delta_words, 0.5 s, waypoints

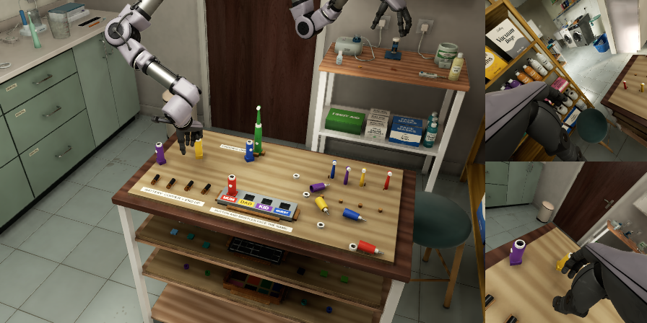R -198 821 1249, -3 100 -4, 24 4 97, 43, tips 15 18 124, 23 76 126, 5 76 125, -11 40 66, -27 38 59. L 535 492 1531, 0 100 0, -75 0 66, 96, tips 15 12 123, 26 -105 124, 5 -106 125, -16 -106 122, -40 -102 103. Base. Camera 953, 0 58 82, 100 0 0

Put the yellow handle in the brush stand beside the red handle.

R right 27 down 9 away 104 tipaway 2 cw 24 tipright 2 open 1t500500500i500500500m500500500r500500500l500500500 L right 0 tipaway 0 B500500501
